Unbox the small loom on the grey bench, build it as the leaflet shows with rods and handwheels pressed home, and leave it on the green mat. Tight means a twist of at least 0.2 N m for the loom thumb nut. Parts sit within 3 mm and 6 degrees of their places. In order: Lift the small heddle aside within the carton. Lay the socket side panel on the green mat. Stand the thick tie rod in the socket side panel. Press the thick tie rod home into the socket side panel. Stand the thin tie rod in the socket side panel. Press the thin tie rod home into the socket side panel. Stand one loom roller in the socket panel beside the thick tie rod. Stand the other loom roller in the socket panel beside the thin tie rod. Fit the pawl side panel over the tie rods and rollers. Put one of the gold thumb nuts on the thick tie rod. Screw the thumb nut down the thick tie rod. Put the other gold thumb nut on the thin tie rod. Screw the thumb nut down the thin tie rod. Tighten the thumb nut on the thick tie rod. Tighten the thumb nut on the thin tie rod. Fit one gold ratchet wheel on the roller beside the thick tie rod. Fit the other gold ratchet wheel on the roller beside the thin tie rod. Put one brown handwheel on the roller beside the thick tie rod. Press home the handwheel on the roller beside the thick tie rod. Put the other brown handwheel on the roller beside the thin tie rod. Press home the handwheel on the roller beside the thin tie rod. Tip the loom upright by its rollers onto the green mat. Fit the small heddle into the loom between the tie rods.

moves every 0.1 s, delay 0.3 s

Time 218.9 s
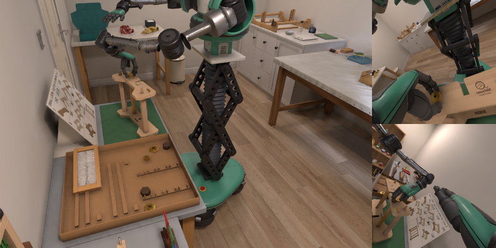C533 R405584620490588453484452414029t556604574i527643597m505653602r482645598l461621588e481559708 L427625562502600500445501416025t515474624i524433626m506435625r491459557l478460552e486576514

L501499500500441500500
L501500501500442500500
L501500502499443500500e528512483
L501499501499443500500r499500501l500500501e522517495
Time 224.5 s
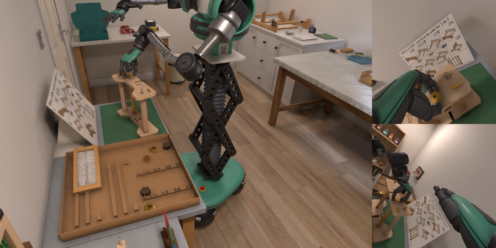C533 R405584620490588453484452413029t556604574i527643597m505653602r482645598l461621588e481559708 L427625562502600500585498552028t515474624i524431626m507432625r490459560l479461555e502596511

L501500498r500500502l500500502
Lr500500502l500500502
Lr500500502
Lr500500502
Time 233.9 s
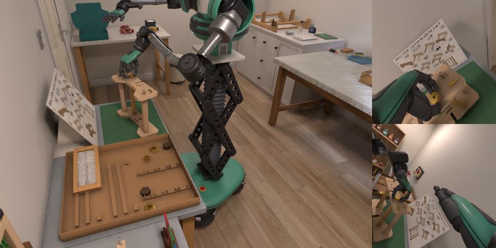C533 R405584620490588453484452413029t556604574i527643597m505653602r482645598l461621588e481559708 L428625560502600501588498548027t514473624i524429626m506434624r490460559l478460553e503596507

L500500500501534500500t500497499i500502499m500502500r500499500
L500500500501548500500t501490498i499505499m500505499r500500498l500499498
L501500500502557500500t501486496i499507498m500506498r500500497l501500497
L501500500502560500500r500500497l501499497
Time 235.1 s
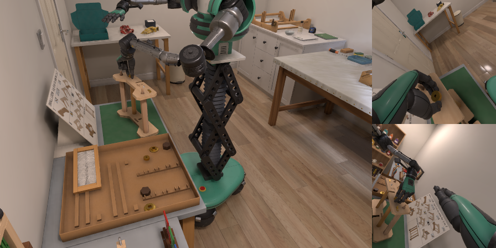C533 R405584620490588453484452413029t556604574i527643597m505653602r482645598l461621588e481559708 L428625560502600500525499403020t515470624i524435626m506436624r490460559l479460553e502582494

L500500501501555500500r499499499l500499499
L500500500501543500500
L500500500500528500500t500493498i499505498m500502499r500500499
L501500499500515500500t500499500i500501500m500501500r501500500l500501500
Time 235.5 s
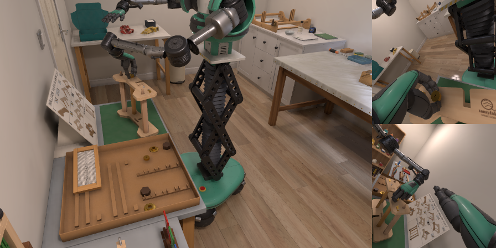C533 R405584620490588453484452413029t556604574i527643597m505653602r482645598l461621588e481559708 L428625560502600500447501415020t515469624i524435626m506435624r490459557l478459552e487576510

L501500499500503500500t500501500i500499500m500499500l500501501
L500500499500490500500t500502500i500499500m500499500r500500501
L500501500499476500500t500502500i500498500m500498500e512508477
L500501499499459500500t500502500i500498500m500498500
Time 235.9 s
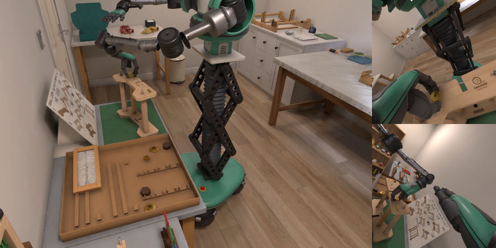C533 R405584620490588453484452413029t556604574i527643597m505653602r482645598l461621588e481559708 L428625560502600501427502432022t515471624i524433626m506434625r491459557l478459552e483573517

L501500499499446500500i500497500
L501500499499440500500
L501500500499440500500t501501500m500501500e540512459
L501500500500441500500
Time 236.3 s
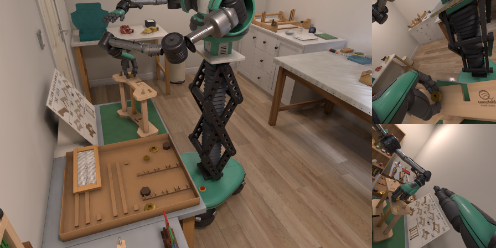C533 R405584620490588453484452414029t556604574i527643597m505653602r482645598l461621588e481559708 L428625560502600500469500405026t514473624i524432626m506432625r490459558l478459552e491578504

L501500501500442500500i500498500m500502499e532509476
L501500501499443500500e527517489
L500500500499442501500m500503499
L500500499499441501500
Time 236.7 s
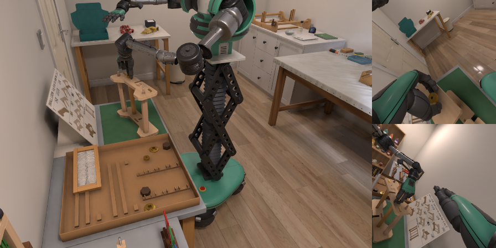C533 R405584620490588453484452414029t556604574i527643597m505653602r482645598l461621588e481559708 L428625560503600500549498413027t515473624i524431625m507431625r490459558l478459552e506583491

L500500499499440500500i500499501
L499500499499440500500m499505499
L499500498498441500500m499506498e483516534
L500500498498448500500e479509534
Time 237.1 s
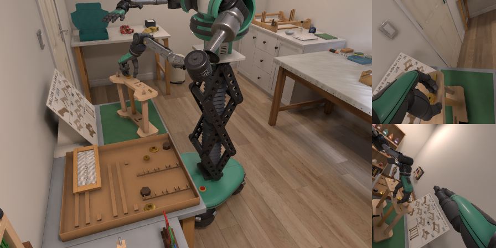C533 R405584620490588453484452414029t556604574i527643597m505653602r482645598l461621588e481559708 L429625561503600501597498475029t515473624i524430625m507430625r490459558l478459552e510590493

L501500498498458500500i500501500m499507498
L501500499499476500500m499506498
L501500500499491499500
hold
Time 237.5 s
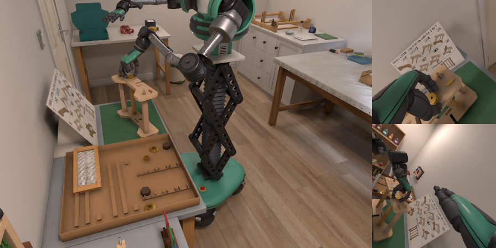C533 R405584620490588453484452413029t556604574i527643597m505653602r482645598l461621588e481559708 L428625560501600501589498545027t515473624i524430626m506434624r490459558l478459552e504595506

hold
L500500499m500499500
L501501498
L501501497501501500500m500498501
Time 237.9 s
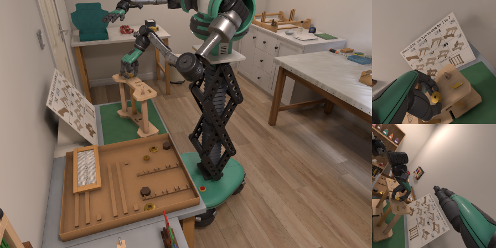C533 R405584620490588453484452413029t556604574i527643597m505653602r482645598l461621588e481559708 L428625560502600500585498552025t515474624i524431626m506436623r490459558l478459552e502595508

hold
L501500499i500500499
hold
hold
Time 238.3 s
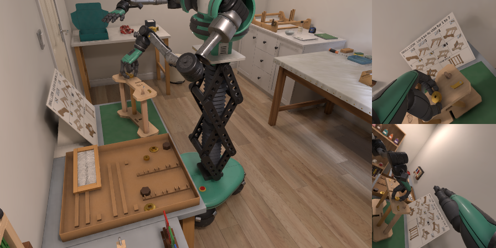C533 R405584620490588453484452413029t556604574i527643597m505653602r482645598l461621588e481559708 L429625559502600501586498552026t515474624i524431626m506434624r490459558l478459552e503595507

L500500500499501500500t500498500i500502500m500500501r500501508l501502507
L501500499499504500500t500496500i500504500m500502501
L501500499500513500500m500503501
L501500499501525500500t500499500i500499500m500504500
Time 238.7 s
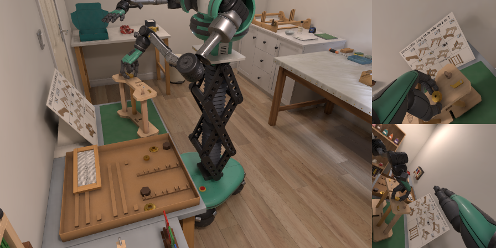C533 R405584620490588453484452413029t556604574i527643597m505653602r482645598l461621588e481559708 L429625559502600501586498551026t515473624i524431625m506434624r491459560l478460554e503595507

L500500499501540500500t500497499i500502499m500500499e515488468
L500501500501551500500t500491498i499505499m500502499r500500498l500499498
L501501500502557500500t501487496i499507498m500503498r500500497l501500497
L501500500502554500500l501500497
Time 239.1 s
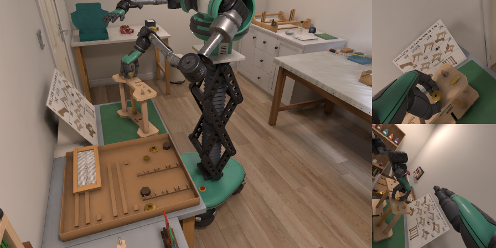C533 R405584620490588453484452414029t556604574i527643597m505653602r482645598l461621588e481559708 L429625559503600500598498521021t515471624i524433625m506437625r490460566l479461559e507593500

L500500500502535501500i499509498m500503499r500500497l501499497
Lt500490497r500500497l500500498
L500500500501503500500t500492498i499508499m500502500l500500498
Lt499494499i499507499m500500501r499500497l500500498
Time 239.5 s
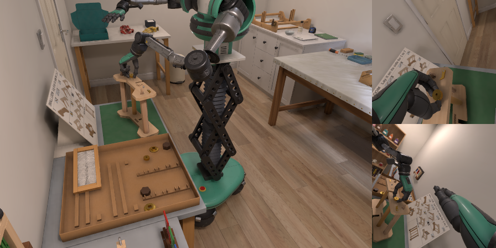C533 R405584620490588453484452413029t556604574i527643597m505653602r482645598l461621588e481559708 L429625559502600500589498455018t516468623i524432625m506439623r491460562l479461556e511587490

Lt500492498m500501500l500499498
Lt500490497i499508498r500499497l500499498
L500500500500501500500t500489497i499509498m500503499r500499498
L500500500500507499500t500494498i500507498m500500499l500499499
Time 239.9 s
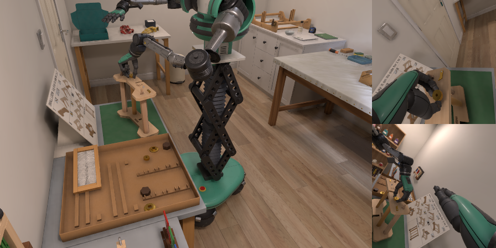C533 R405584620490588453484452414029t556604574i527643597m505653602r482645598l461621588e481559708 L429625559502600501588499453018t515469624i523433625m506439624r490460559l479460553e511587490

L501500500500516499500t500493498r500499499
L501501500500533499500l500499499
L500501499501548500500m500501500r500498499
L500501499502556500500t500491498m500502500
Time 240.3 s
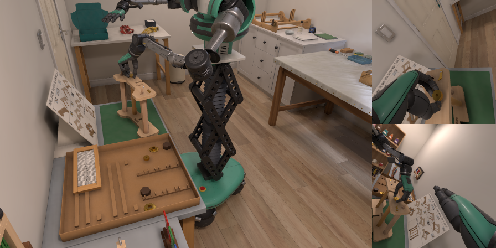C533 R405584620490588453484452413029t556604574i527643597m505653602r482645598l461621588e481559708 L429625559503600501583498444018t515469624i524433625m506439623r490459557l478459551e511586489

L500500499502554500500t500490497i499508498
L500500500502536500500t501489497m500503499
Lt501490497i498509498
Lt501495499i499507499m500501500
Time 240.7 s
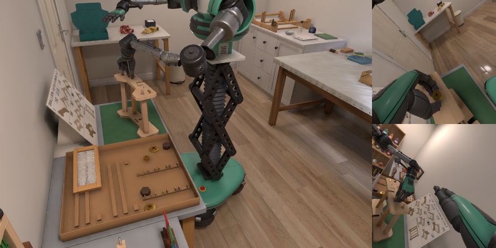C533 R405584620490588453484452413029t556604574i527643597m505653602r482645598l461621588e481559708 L429625559503600500527499404018t514468624i524433625m506439624r490457556l478458551e503582493

Lt501493498i499508498
L501500500500501500500t501494499i499507499
L501500500500507501500t501493498i499508498
L501500500499515501500t501491498m500502499
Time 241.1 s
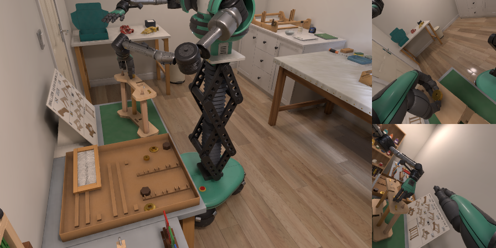C533 R405584620490588453484452413029t556604574i527643597m505653602r482645598l461621588e481559708 L429625559503600501515501401018t514469624i524433626m506439624r490457556l478458551e501582495

L500500499500532501500t502490497i499509497m500503498
L500501499500547500500
L500501500501556500500t501492498i499508498m500502500
L500500500501554500500t501495499i499507498m500501500
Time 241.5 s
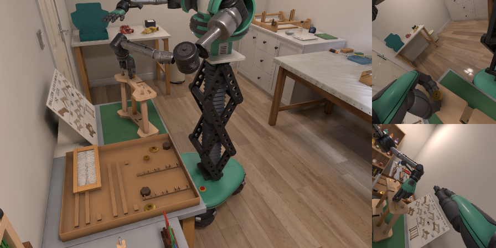C533 R405584620490588453484452413029t556604574i527643597m505653602r482645598l461621588e481559708 L429625559502600500492500400018t515468624i524433626m506439624r490457556l478458551e497581498

L501500499501535500500t500494499i499508498
L501500498500515500500t501492498i499509498m500503499
Lt500494498i499508498m500501499
Lt501493498m500502499
